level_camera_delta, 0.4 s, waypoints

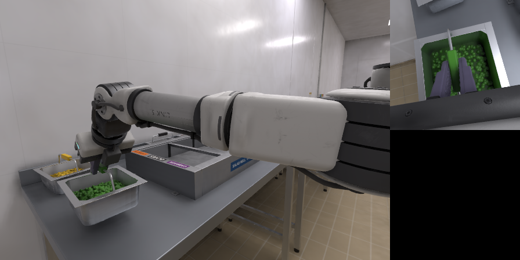R -246 175 476, -46 75 48, 72 -1 70, 14. Base. Camera 312, 0 17 98, 100 2 0

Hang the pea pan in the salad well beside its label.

R548436553500518500486 B500500500
